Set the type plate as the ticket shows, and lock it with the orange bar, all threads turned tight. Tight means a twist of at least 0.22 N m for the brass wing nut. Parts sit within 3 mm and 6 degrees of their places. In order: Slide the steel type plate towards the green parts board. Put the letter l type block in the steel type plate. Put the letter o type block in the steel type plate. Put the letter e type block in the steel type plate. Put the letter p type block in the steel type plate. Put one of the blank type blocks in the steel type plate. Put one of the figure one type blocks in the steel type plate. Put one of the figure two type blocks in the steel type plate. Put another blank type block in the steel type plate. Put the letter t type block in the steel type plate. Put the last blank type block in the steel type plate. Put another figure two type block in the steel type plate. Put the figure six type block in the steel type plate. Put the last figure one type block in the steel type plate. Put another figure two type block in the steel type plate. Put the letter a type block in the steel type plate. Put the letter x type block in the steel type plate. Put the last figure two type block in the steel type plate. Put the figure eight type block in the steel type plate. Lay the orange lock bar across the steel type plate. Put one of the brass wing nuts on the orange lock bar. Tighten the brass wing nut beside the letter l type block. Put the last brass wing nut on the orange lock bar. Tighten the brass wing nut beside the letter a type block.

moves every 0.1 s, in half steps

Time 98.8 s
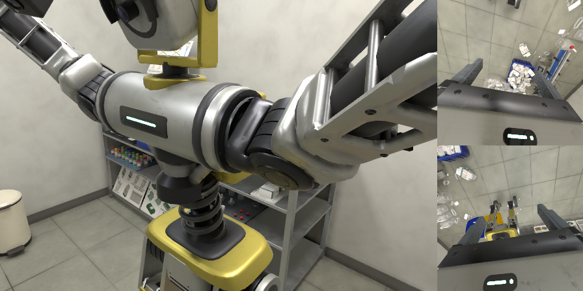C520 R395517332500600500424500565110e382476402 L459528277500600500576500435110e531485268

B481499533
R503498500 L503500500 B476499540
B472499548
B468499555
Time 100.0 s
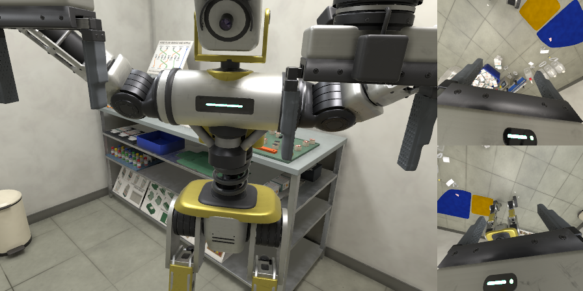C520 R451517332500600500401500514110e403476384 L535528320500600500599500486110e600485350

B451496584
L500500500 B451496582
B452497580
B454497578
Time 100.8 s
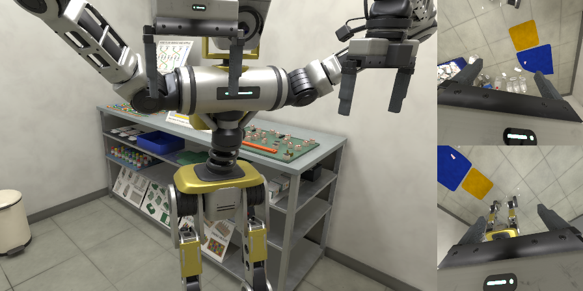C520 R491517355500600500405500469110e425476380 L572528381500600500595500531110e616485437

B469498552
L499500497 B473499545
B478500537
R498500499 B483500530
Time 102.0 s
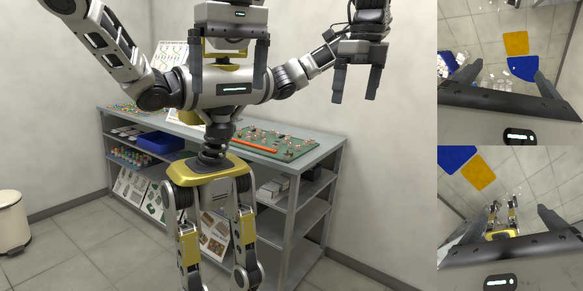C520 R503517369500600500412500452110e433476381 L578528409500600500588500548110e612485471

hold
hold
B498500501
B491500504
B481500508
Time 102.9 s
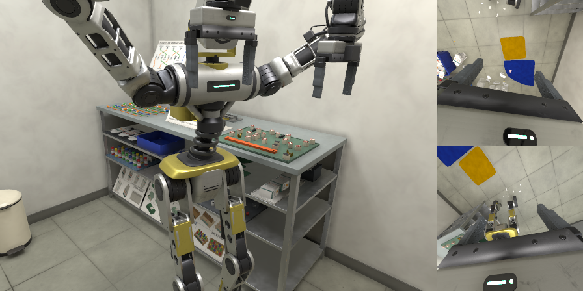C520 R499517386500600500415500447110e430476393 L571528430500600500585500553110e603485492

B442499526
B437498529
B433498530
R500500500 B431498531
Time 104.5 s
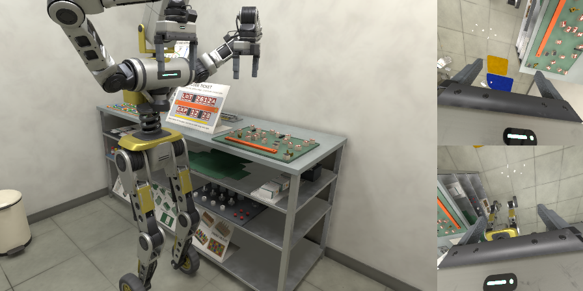C520 R469517462500600500433500425110e399476450 L526527524500600500567500575110e537485594

hold
hold
hold
hold
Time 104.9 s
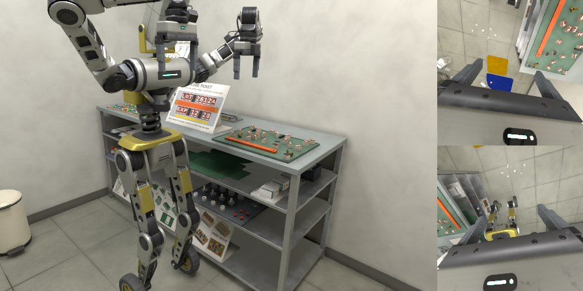C520 R469517461500600500433500425110e399476450 L526528524500600500567500575110e538485594

hold
hold
B499500500
B490500500
B477500500
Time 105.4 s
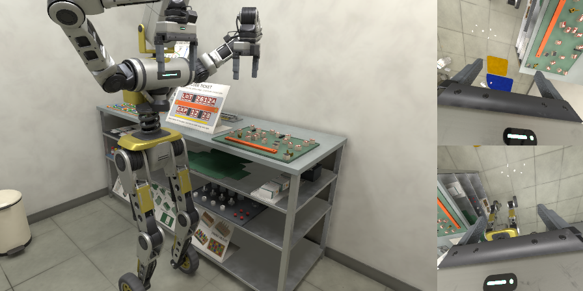C520 R468518462500600500433500425110e398476450 L525528525500600500567500575110e537485595

B469500499
B473500499
hold
hold
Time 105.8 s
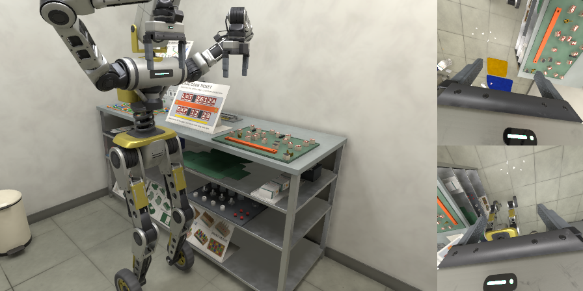C520 R460517469501600500433500426110e390476458 L517527532500600500567500574110e529485602

hold
hold
hold
hold
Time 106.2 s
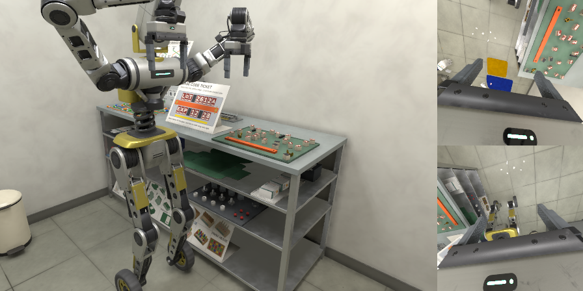C520 R461517469500600500433500426110e391476457 L518528531500600500567500574110e529485601

hold
hold
L501502502498500501500
L506506500498498504500
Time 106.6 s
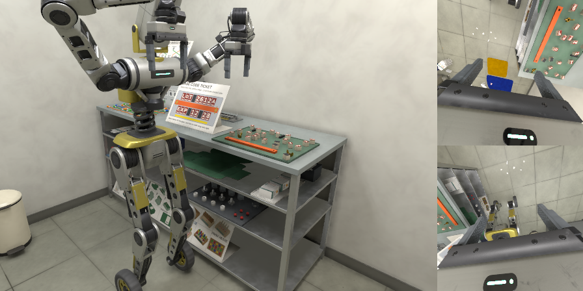C520 R461517468500600500433500426110e391476457 L518528531499600499567501575110e530485601

L514514501495494510500
L523524501493492514500
L528532505490490516500e523544523
L532538506489486521500e525556531
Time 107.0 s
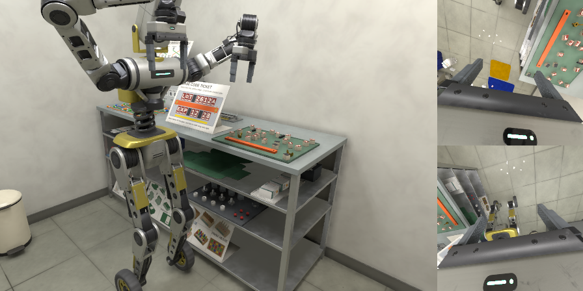C520 R461517468500600500433500426110e391476457 L523534531489599494561512578110e533491605

L540548510489482523500e523562538
L547556517487478525500e518568545
L552566526486472526500e512574556
L556576536488468526500e503576564
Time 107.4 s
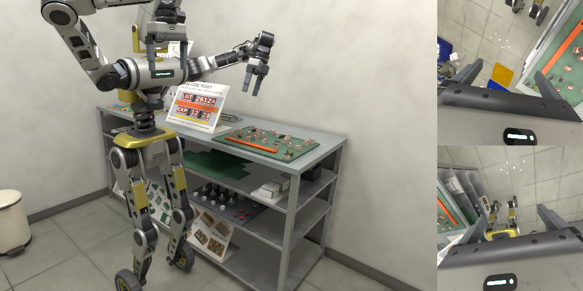C520 R461517468500600500433500426110e391476457 L534546536472594481542530586110e537506615

L559584549490464525500e493576570
L560592562490460522500e481574578
L560600578493456519500e469564580
L556604597497454518500e456556586
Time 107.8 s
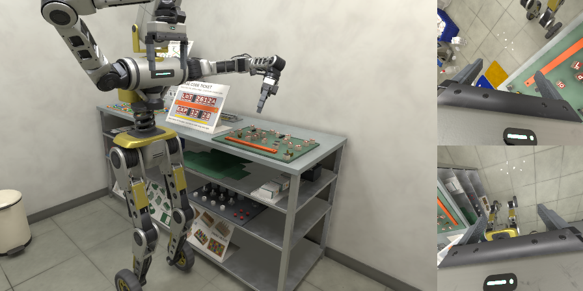C520 R461517468500600500433500426110e391476457 L546567550466587465508539592110e533521631

L549606617502452514500
L541602634506450510500
L533596650511450506500
Re500500500 L521588663517452504500e420498573
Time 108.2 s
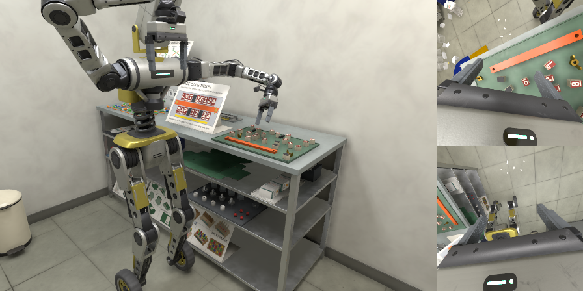C520 R461517468500600500433500426110e391476457 L555589580473587458472534590110e519528649

L509574673521454500500e417482563
L498556680524456497500e419468553
L490538679526460496500e422456542
L481522676529466493500e429450531
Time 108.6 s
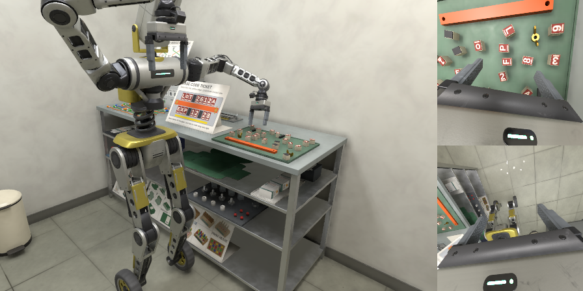C520 R461517468500600500433500426110e391476457 L554600619487594468445520581110e502522661

L476506667530470492500e433446521
L474490653529474493500e440446513
L474480637529478493500e449448505
L475476617526482493500e457450500
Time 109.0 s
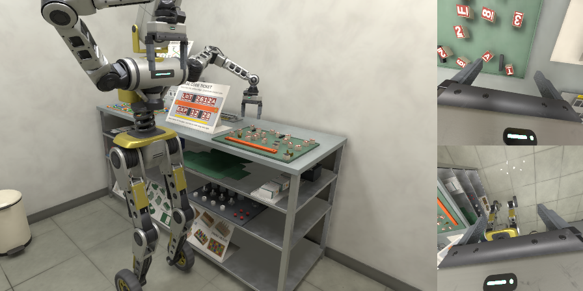C520 R461517468500600500433500426110e391477457 L549597650497599487431507572110e488510664

L475474596523486496500e468456496
L481474575519490497500e476464494
L487478554513494497500e482474495
L492486534509496498500
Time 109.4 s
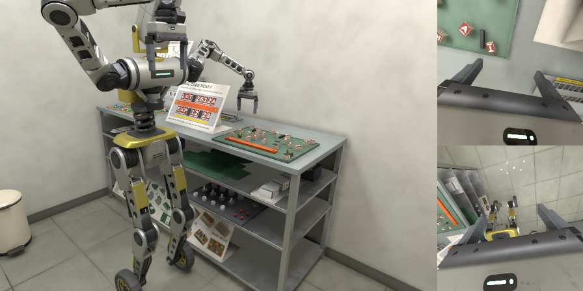C520 R461517468500600500433500426110e391477457 L545592665500600499427501568110e482503663

L496494514
hold
hold
hold
L492502512500484500476
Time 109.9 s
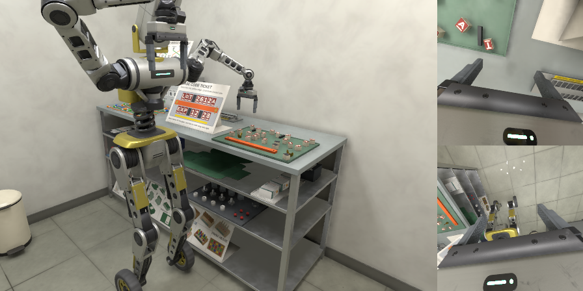C520 R461517468500600500433500426110e391476457 L545592666500600500425500567110e482502663

L484502527500466500500
L475502541500446500500
L470504548500430500500
L467504553500418500500
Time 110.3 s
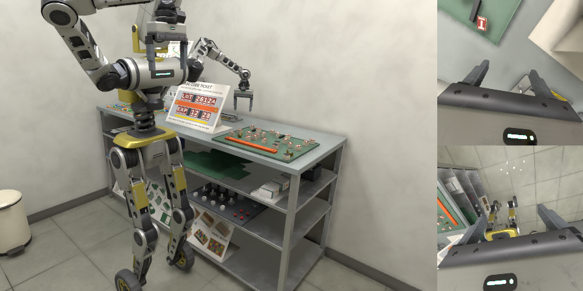C520 R461517468500600500433500426110e391476457 L539593675500600500404500529086e479500663

L468504555500410500500
L467504553500406500500
L470504550500406500500
L471504549501406502500e499496498
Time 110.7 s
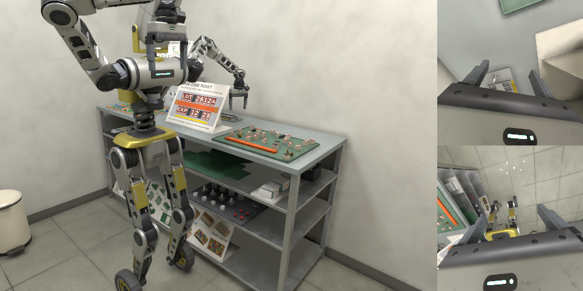C520 R461517468500600500433500426110e391476457 L533593685500600500405500468086e478498662

L470504548501406502500
L471506546500406500500
L471506546502406499500
L471506546502406499500
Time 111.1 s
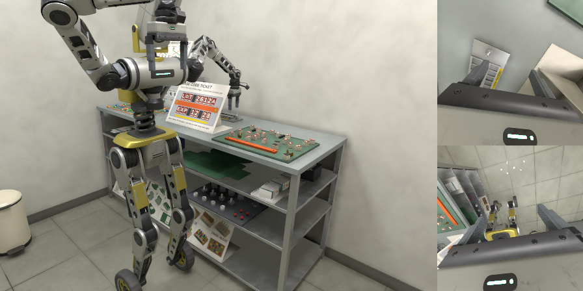C520 R461517468500600500433500426110e391476457 L526594697500600500456500410086e479497662

L470506548500406500500
L470508550500406500500
L470512550501406502500
L468514552501406502500
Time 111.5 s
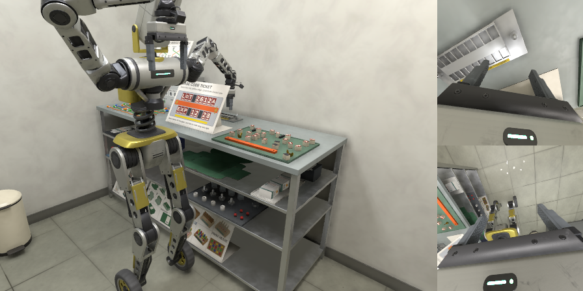C520 R461517468500600500433500426110e391476457 L520597708499600500525500403086e482499662

L467518556500408500500
L468522552500416500500
L473528545500432500500
L481534533503462500500
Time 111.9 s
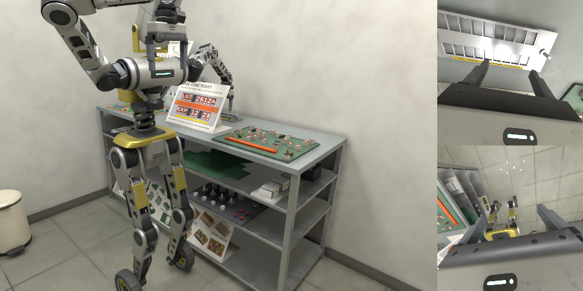C520 R461517468500600500433500426110e391476457 L513602718500600499573499432086e484507664

L489536518503488500500
L495530507
L498518504500500500500
L498508501
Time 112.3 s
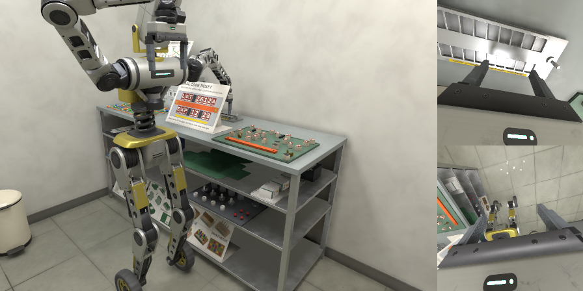C520 R461517468500600500433500426110e391476457 L513607720500600500575500433086e485513666

hold
hold
hold
L502518499
L500536497e494528505
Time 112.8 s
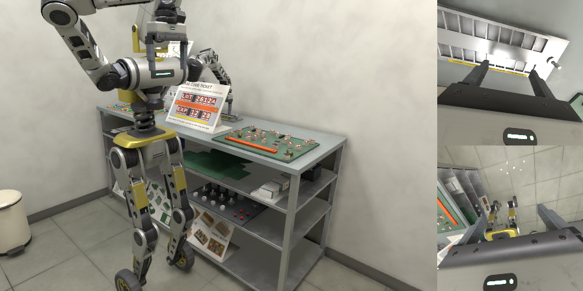C520 R461517468500600500433500426110e391476457 L512609720500600500574500433086e485514666

L502538499e488534508
L500526500
L500516500
L502510499
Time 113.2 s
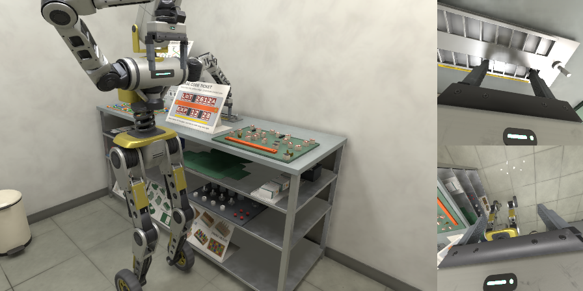C520 R461517468500600500433500426110e391476457 L513615719500600500574500433086e484520667

L500504500e495508504
hold
hold
L500500500500500500474
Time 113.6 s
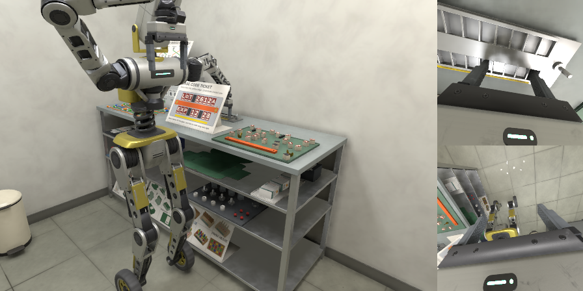C520 R461517468500600500433500426110e391476457 L513615719500600500574500433086e483521667

hold
hold
hold
L502498499
L511498491499504498500e496498501
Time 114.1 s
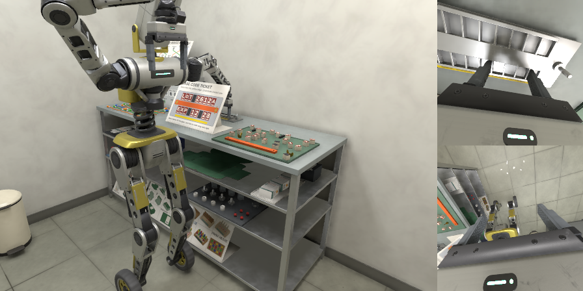C520 R461517468500600500433500426110e391476457 L513615719500600500574500433075e483520667

L523496480497506497500e493496501
L542496463496508495500e503488497
L560496444496510495500e516480494
R502502493 L578496432
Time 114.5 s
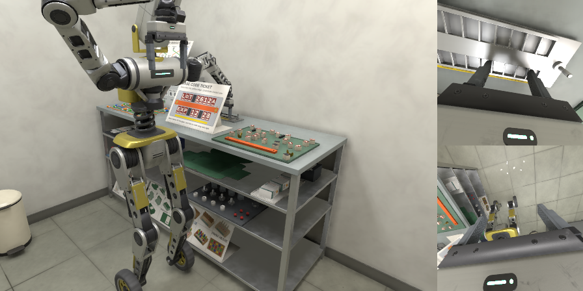C520 R461517469500600500433500425110e391477457 L515615717500600500574500433075e483518667

L584496426
L584496426
L583498428
L580498430
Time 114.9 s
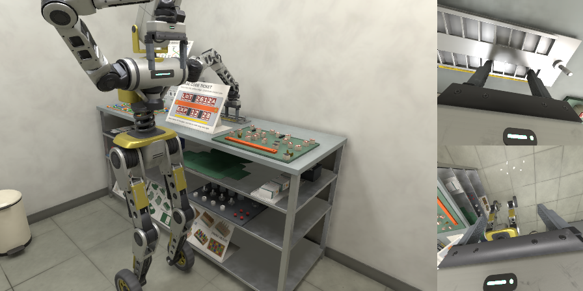C520 R461517469500600500433500426110e391477457 L527615706499600501574501432076e490514665

L580500430
R505504496 L581500426
L584500423
L584500423
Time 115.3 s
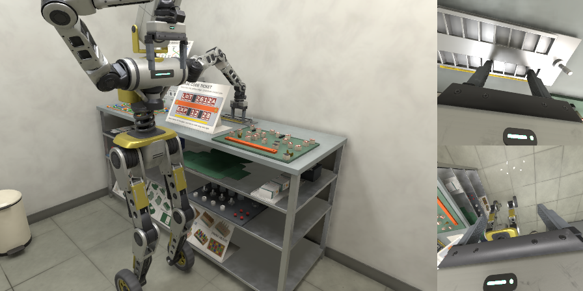C520 R461517469500600500433500426110e391477457 L535615699498600501574502432076e496512662

L584500423492508491500
L583500422
L582500423
L583500422
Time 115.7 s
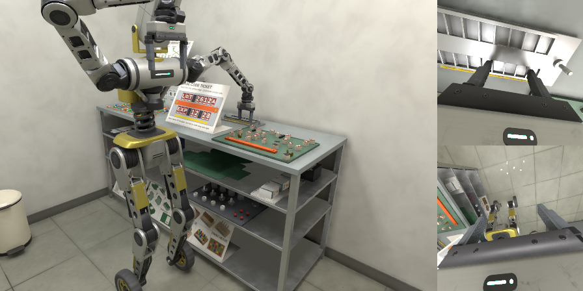C520 R460517469500600500433500426110e391477457 L548615688498600502574502433076e502512659

L583500422
L582500420
L582500420
L583500422
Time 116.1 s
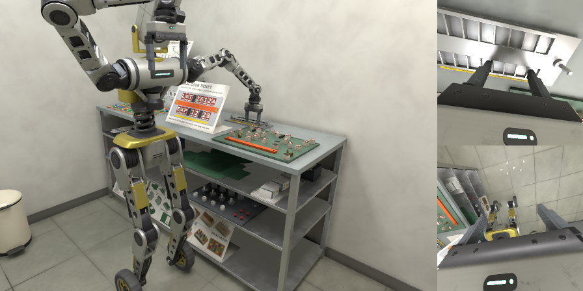C520 R460517469500600500433500426110e391477457 L558615679498600502574503432076e508514656

L583500419
L585500418
L585498418
L582498420
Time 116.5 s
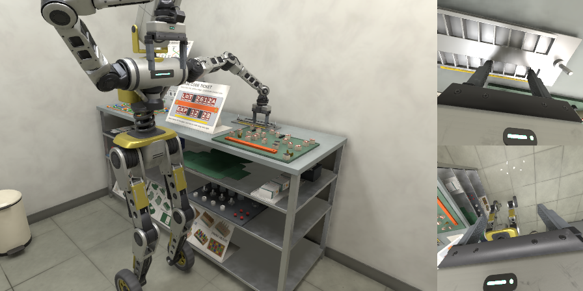C520 R461517469500600500433500426110e391477457 L569615669498600502574503432076e513519653

L580498422
L577498421
L577496421
L580496419
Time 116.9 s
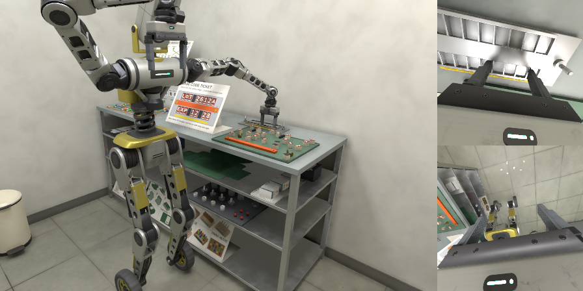C520 R460517469500600500433500426110e391477457 L580615659498600502574503432076e518526650

L579496420
L579496417
L576496420
L569494427
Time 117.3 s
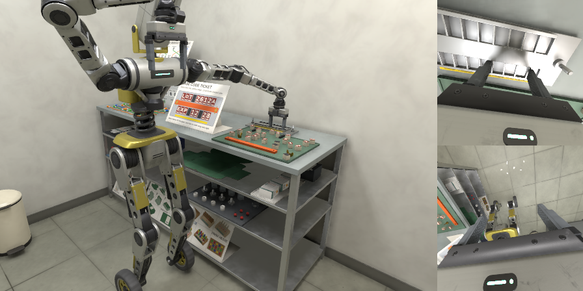C520 R461517469500600500433500426110e391477457 L591615650499600501574502433076e525535642

L563496432
L552496441
L542496447
L524498463495504497500
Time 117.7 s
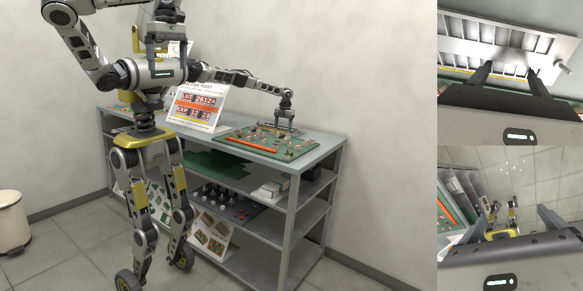C520 R461517469500600500433500426110e391477457 L598615644499600501574501433076e530540635

L509500476496500498500
L504500480496500498500
hold
hold
L502500490
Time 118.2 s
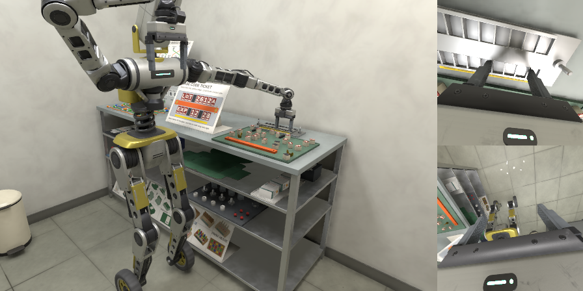C520 R461517469500600500433500426110e391477457 L599615643499600502575502434076e530540634

L502500496496500498511
L500500497
hold
L498498501
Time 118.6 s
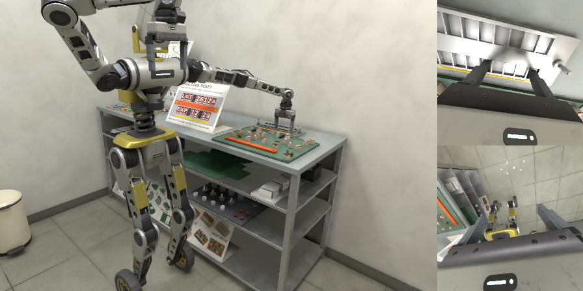C520 R461517468500600500433500426110e391477457 L599615643500600501575500434087e530540635

L498494501
L500478500
L497456497500500500460
L485432486500498500460
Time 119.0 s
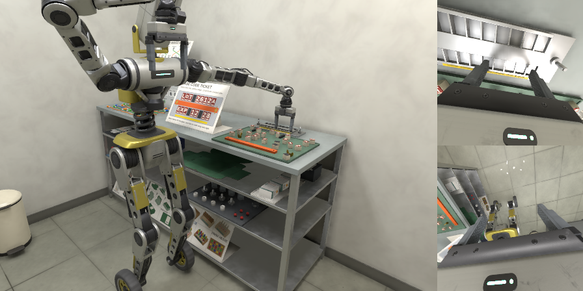C520 R461517468500600500433500426110e391477457 L599612643500600500575500434086e529537637

L468426475500494500464
L447446458500490500500
L429472443498486501500
L412490431498482501500
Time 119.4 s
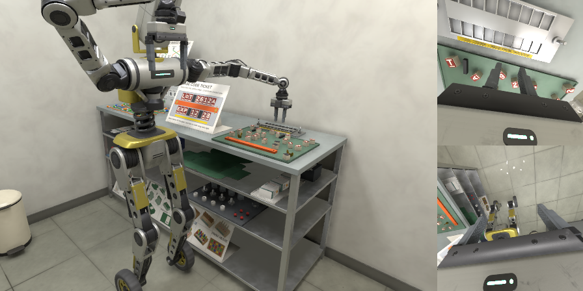C520 R461517468500600500433500426110e391477457 L588599635500600501579500439036e519526649

L402496421498480501500e454462538
L396500418498478501500e455470531
L396500415498476501500e466476522
L396502415498476501500e475478514
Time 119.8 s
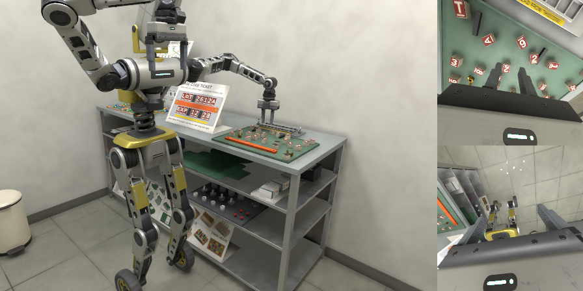C520 R461517468500600500433500426110e391477457 L569598620501600500587500450036e510519656

L395502414498476501500e484488509
L403508420498480501500
L418518434498484501500
L438528451500490503500
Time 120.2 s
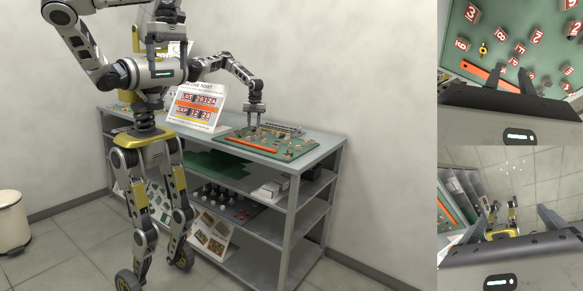C520 R461517468500600500433500426110e391476457 L546600601501600500594499466036e508517656

L462534469500494503500
L483532483
L492524494
L499512498
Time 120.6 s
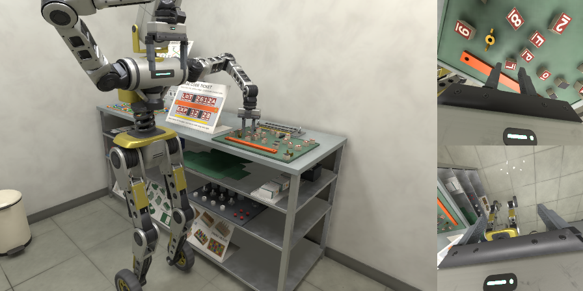C520 R461517468500600500433500426110e391476457 L541606597499600500595501468036e512519655

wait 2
L500500500
hold
L500508500
L502520499499500498500
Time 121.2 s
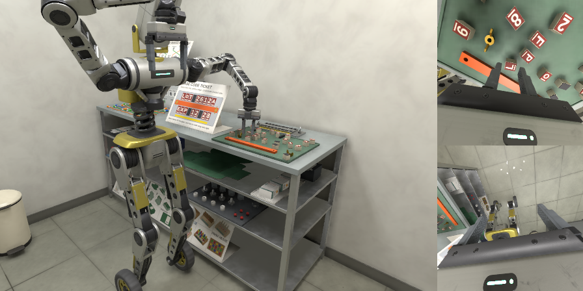C520 R461517468500600500433500426110e391477457 L541607597499600500595501468036e512520654

L502528496
L502528499
L500522500
L500512500
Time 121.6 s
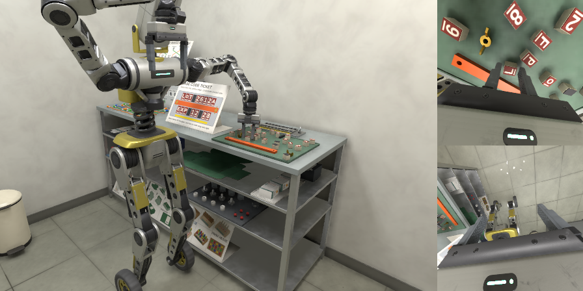C520 R461517468500600500433500426110e391477457 L541613597500600500595500468036e514521653

L500504500500500500479
L500502500
hold
hold
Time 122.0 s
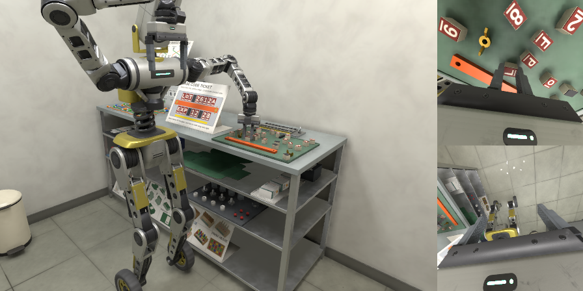C520 R461517468500600500433500426110e391476457 L541613597500600500595500468025e514522653

L500490500
L500470500
L502446506502504499500
L507428517502516499500
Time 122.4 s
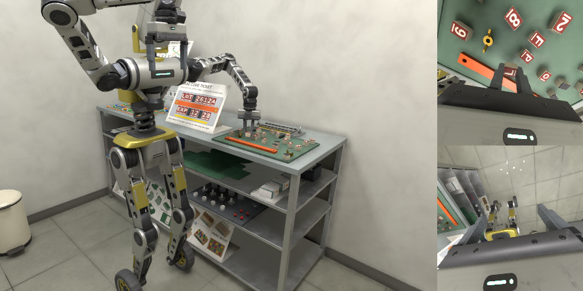C520 R461517468500600500433500426110e391477457 L541605598501600500594500466025e512519654

L520428541500532500500
L535446573498548501500e450470522
L546470595500562500500e452474521
L550488605500570500500e465486515
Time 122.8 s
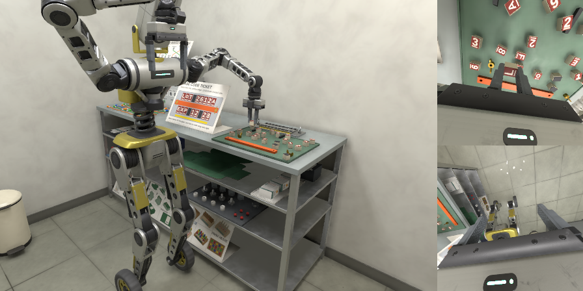C520 R461517468500600500433500426110e391477457 L549595614500600499574500433025e502513659

L550498608500576500500
L551500610502580499500
L551500610502582499500
L551500607502582499500
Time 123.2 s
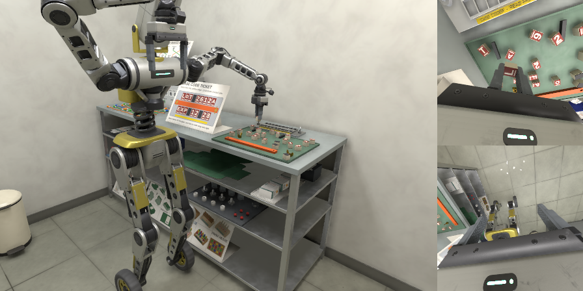C520 R461517468500600500433500426110e391476457 L559595634500600499533500405025e498512661

L551502607502582499500
L551500607502580499500e514526498
L550500608502578499500
L551504607502574499500
